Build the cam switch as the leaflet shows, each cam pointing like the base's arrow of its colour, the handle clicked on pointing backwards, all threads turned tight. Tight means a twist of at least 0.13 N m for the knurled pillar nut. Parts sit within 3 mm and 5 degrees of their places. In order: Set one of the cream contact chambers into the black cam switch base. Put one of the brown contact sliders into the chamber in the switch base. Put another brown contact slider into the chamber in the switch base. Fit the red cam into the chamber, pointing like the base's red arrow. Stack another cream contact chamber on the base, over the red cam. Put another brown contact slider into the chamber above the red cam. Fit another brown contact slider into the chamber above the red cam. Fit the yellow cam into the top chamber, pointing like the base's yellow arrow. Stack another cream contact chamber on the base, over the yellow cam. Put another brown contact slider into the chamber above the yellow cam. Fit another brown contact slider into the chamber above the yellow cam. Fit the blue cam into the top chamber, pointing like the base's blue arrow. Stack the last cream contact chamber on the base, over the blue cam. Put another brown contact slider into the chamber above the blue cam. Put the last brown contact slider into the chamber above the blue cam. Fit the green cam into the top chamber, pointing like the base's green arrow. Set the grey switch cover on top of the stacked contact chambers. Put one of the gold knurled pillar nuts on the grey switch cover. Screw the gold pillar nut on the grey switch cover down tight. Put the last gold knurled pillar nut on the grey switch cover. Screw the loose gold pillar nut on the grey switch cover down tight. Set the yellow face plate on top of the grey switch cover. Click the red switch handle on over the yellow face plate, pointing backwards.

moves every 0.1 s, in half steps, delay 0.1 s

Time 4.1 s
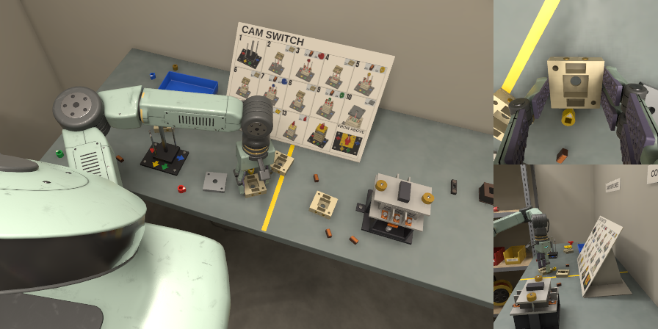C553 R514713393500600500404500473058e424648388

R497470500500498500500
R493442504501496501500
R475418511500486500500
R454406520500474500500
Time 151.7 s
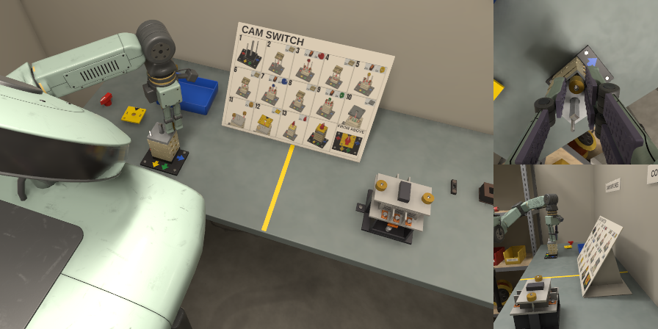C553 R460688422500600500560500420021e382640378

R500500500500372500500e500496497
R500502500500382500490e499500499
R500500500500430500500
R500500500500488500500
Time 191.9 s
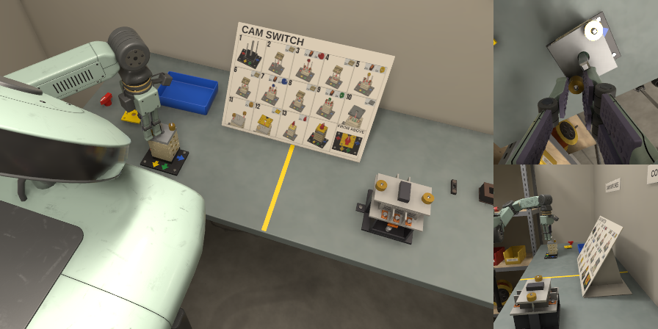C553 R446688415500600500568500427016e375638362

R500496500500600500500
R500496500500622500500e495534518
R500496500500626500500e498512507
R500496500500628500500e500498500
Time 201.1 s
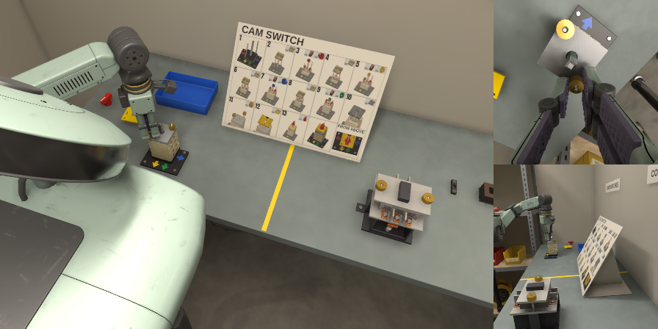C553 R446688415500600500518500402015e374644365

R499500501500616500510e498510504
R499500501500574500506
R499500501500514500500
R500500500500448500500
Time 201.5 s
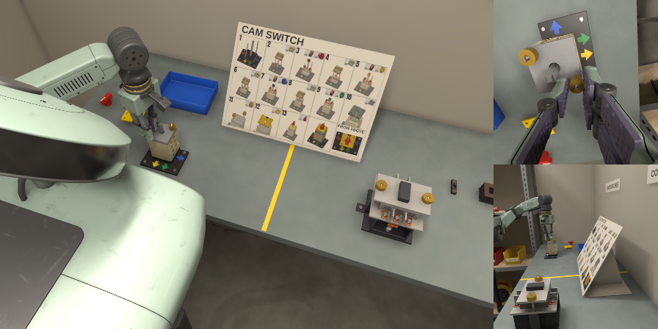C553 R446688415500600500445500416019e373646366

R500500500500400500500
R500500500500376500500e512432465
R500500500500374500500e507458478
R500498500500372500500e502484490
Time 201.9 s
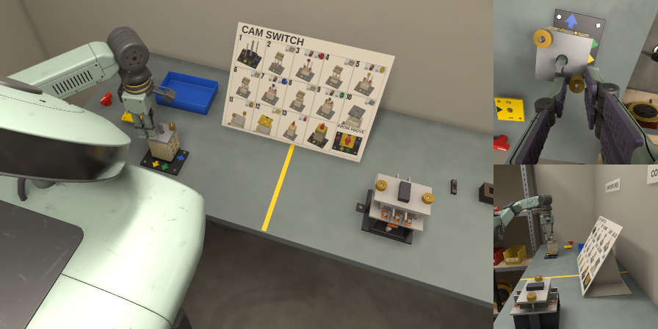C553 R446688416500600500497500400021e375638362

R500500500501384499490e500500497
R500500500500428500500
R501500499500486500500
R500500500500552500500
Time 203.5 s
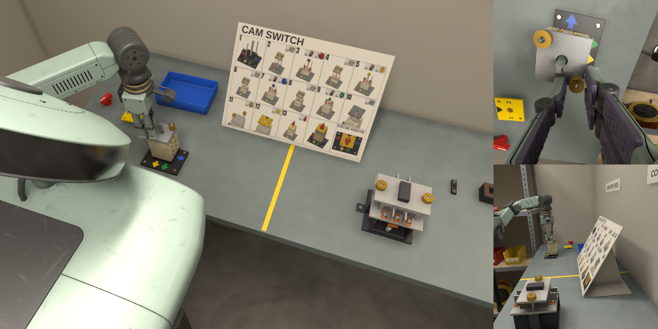C553 R446688415500600500498500400021e375637361

R499500501500382500490e500496497
R500500500500426500500
R500500500500488500500
R500500500500552500500
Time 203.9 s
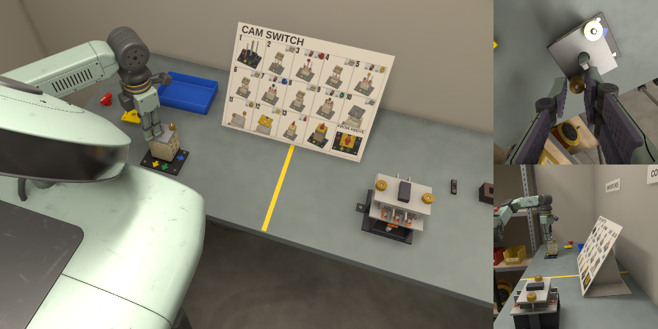C553 R446688415500600500567500426017e376635360

R500500500500600500500
R500500500500622500500
R500500500500626500500e493536517
R499500501499624499500e498510504
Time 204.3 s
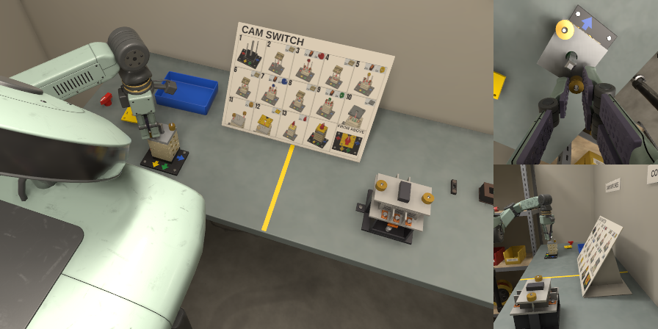C553 R446688415500600500516500401015e374644365

R499500501500618500510e499502499
R499500501500570500506
R499500501500514500500
R500500500500448500500
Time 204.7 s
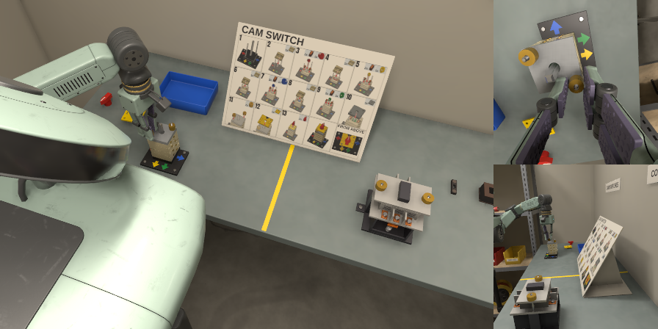C553 R446688415500600500445500416021e373645365

R501500499500402500500e507444472
R500500497500376500500
R499500499500374500500e508464482
R499500501500374500500e501498499
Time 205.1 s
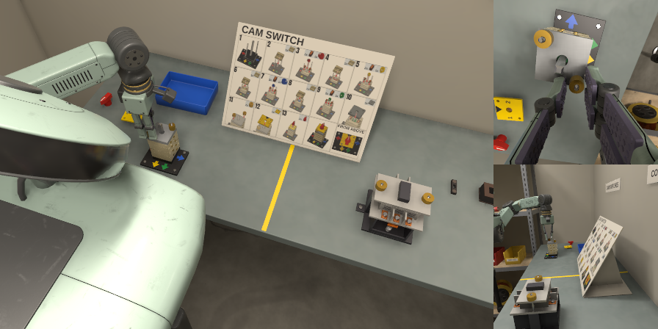C553 R446688415500600500499500400021e375636361

R500500503500384500500e501498499
R500500500500422500500
R501500499500470500500
R500500500
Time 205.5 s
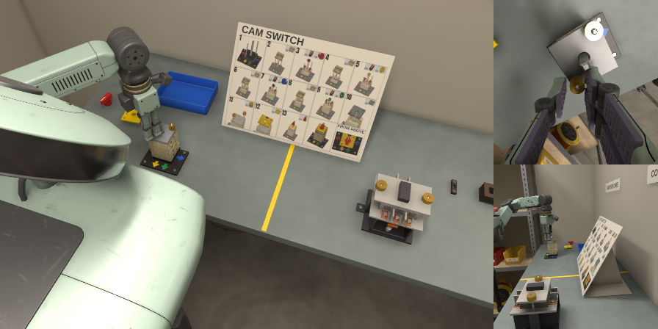C553 R446688415500600500568500427021e376634360

hold
R500500500500502500490
R500500500500506500500
R500500500500518500500
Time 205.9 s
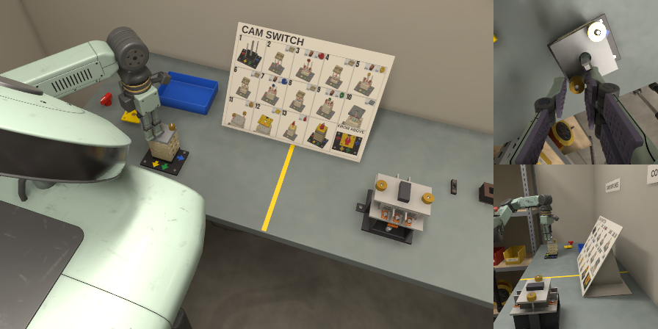C553 R446688415500600500570500428021e376634360

R500500500500558500500
R500500500500598500500
R500500500500622500500
R500500500500626500500e493534517
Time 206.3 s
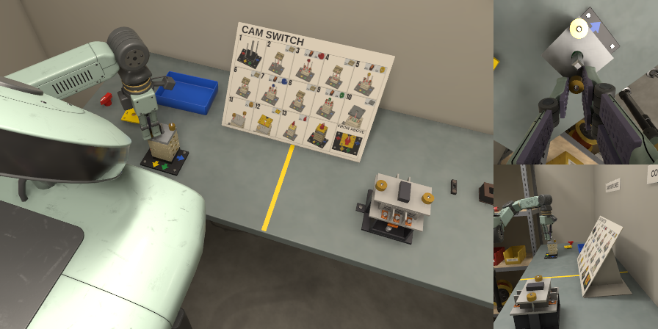C553 R446688415500600500538500408015e374640363

R500500500500628500500e498508504
R499500501500618500510e499500499
R499500501500572500506
R500500500500514500500
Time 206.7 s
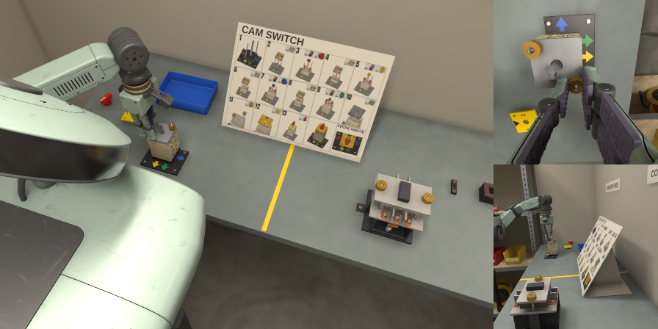C553 R446688415500600500454500411017e374645365

R501500499500448500500e504468483
R500498500500400500500
R499498499500378500500e508450474
R500500500500374500500e505472485
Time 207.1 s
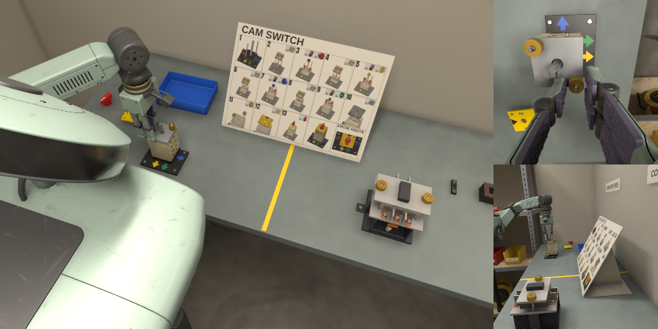C553 R446688415500600500476500403021e374639362

R500502500500372500500e500496497
R500500500500380500490e499500499
R500500500500426500500e499504501
R500500500500488500500
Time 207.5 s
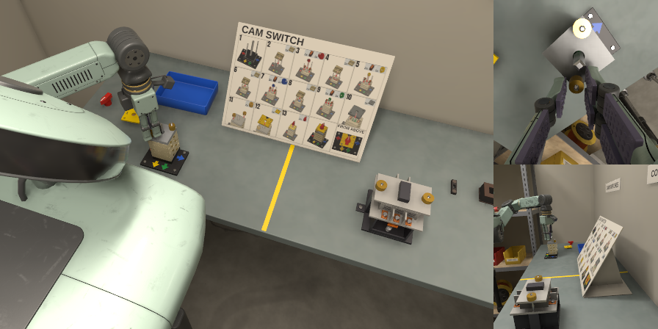C553 R446688415500600500560500420020e375636361

R500500500500554500500
R500500500500600500500
R500500500500622500500e492548524
R500500500500628500500e495528512
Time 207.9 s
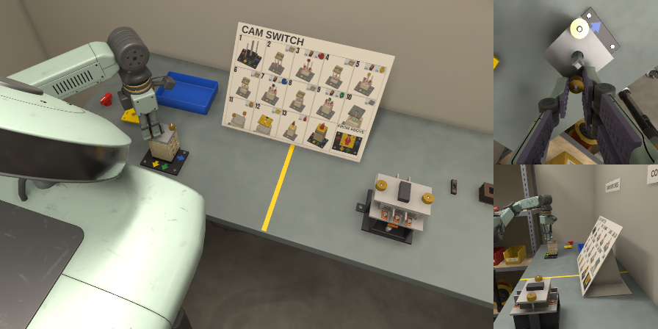C553 R446688415500600500539500408015e374642364

R500500500500626500500e497504500
R499500501500618500510e497508503
R499500501500572500506
R499500501500512500500
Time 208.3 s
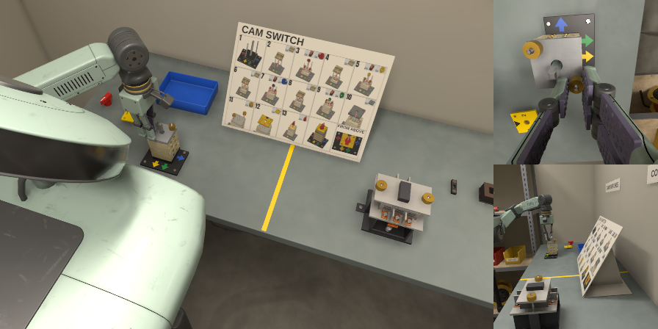C553 R446688415500600500453500412016e374645365

R500500500500446500500
R500500500500400500500
R500500500500380500500
R500500500500374500500e508460479
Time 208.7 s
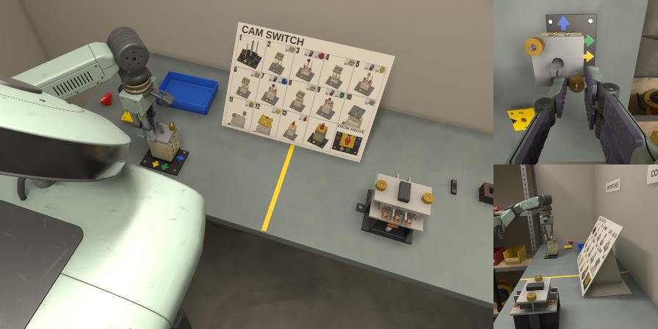C553 R446688415500600500477500403021e374641363

R500500500500374500500e503482489
R500500500501382499490e500496494
R500500500500426500500
R501500499500488500500
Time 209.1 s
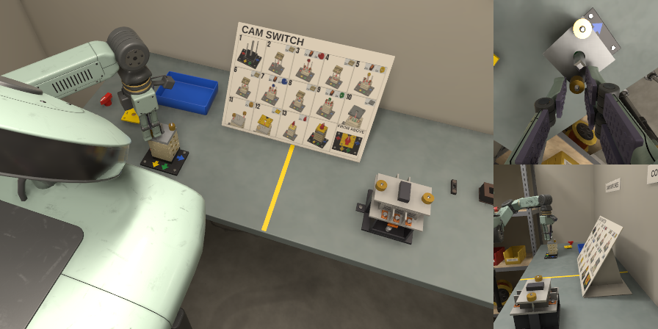C553 R446688416500600500560500420021e375636361

R500500500500554500500
R500500500500600500500
R500500500500622500500
R500500500500626500500e495532515
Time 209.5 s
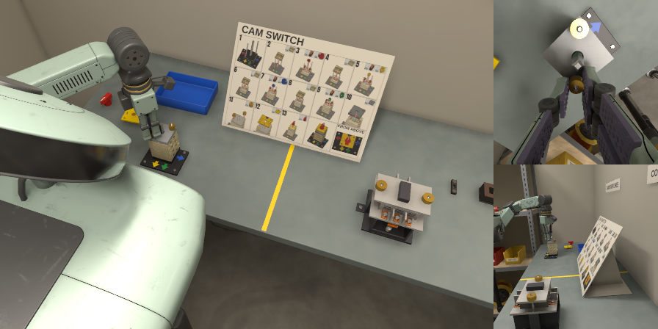C553 R446688415500600500539500408015e374641363

R499500501500628500500e500502500
R499500501500620500510e499500499
R499500501500570500506
R499500501500512500500
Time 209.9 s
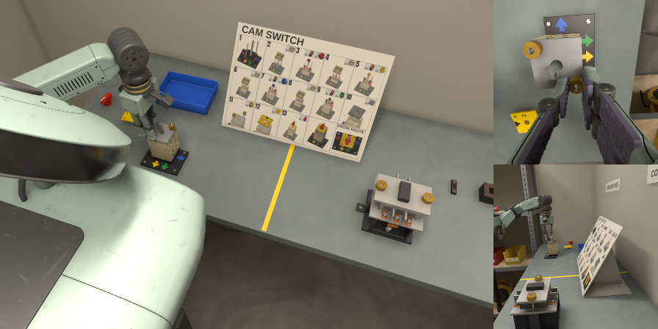C553 R447688415500600500453500412016e374645365

R500500500500448500500
R500500500500400500500
R499500499500378500500
R500500500500374500500e508458479
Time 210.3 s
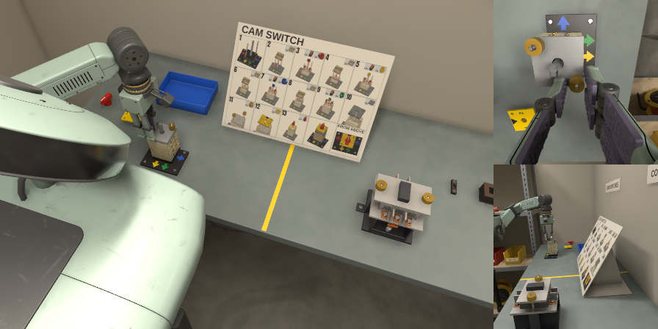C553 R446688416500600500477500403021e374641363

R500498500500374500500e505482490
R500500500500382500500e502494496
R500500500500422500500
R501500499500466500500
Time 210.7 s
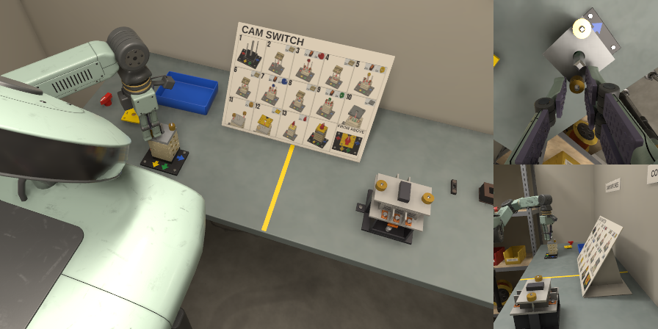C553 R446688416500600500559500419021e375635360

hold
R500500500
R500500500500502500490
R500500500500506500500
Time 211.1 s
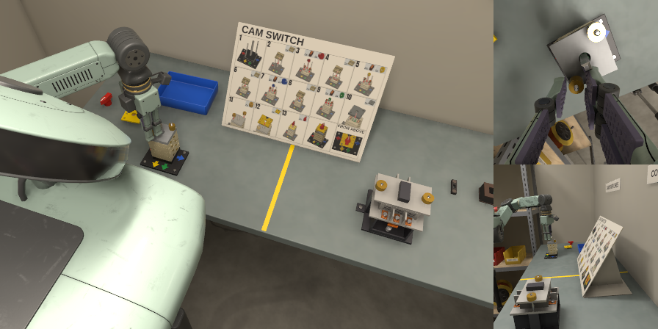C553 R446688415500600500570500429021e376634360

R500500500500518500500
R500500500500558500500
R500500500500600500500
R500500500500622500500
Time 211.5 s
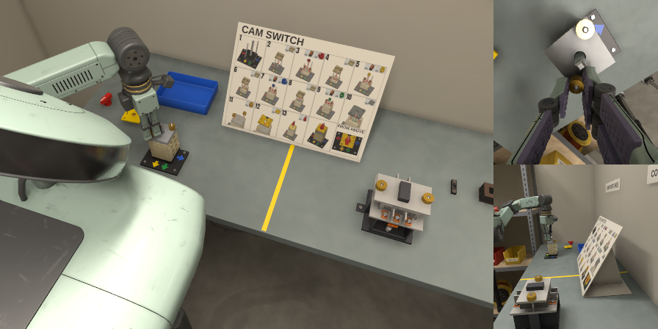C553 R446688415500600500549500413015e375637361

R500500500500628500500e493536517
R499500501499624499500e498510504
R499500501500618500510e499500499
R499500501500570500506
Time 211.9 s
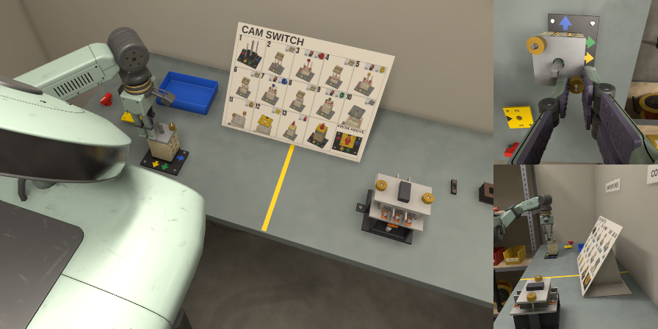C553 R447688415500600500463500407015e374645365

R499500501500514500500
R500500500500448500500
R500500500500402500500
R500500497500376500500
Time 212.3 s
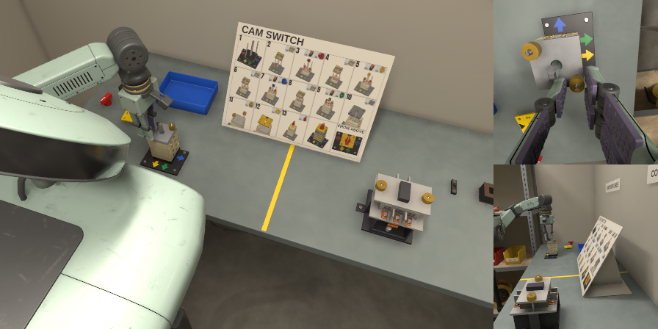C553 R446688416500600500466500406021e374644364

R500500500500374500500e508460479
R500500500500372500500e503488494
R500500500500382500490e502494496
R500500500500428500500
